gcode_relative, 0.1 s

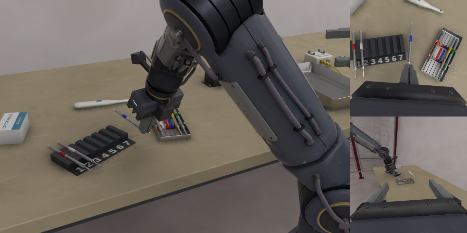R 382 -57 1091, 50 85 -13, 85 -46 25, 110. L 480 367 905, 41 13 -90, 28 -96 0, 1. Camera -274 605 1349, 82 -34 -46, -37 -93 3

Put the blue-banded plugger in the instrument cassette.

T2 G91 G1 X5.0 Y-16.2 Z-1.2 A-0.1 B0.4 C-4.4 S0.4
